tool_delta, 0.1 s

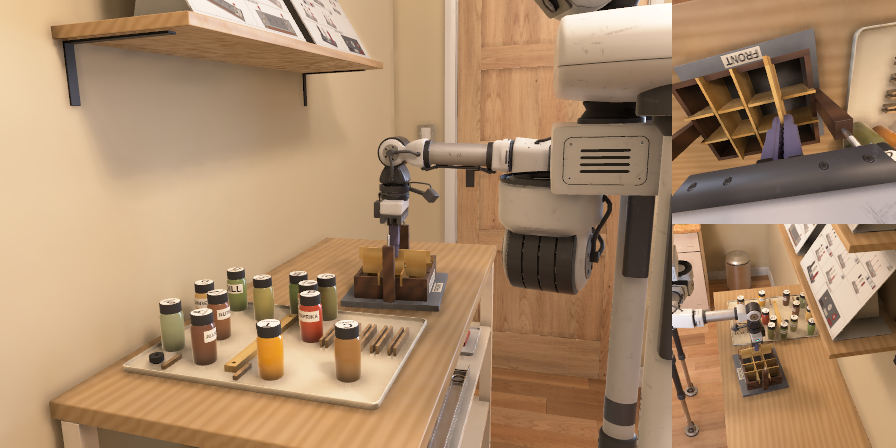R 121 309 1246, -3 100 1, -26 0 -97, 3. Base. Camera 422, -1 19 98, 100 4 0

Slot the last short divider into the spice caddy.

R498499505500503500497 B500500500
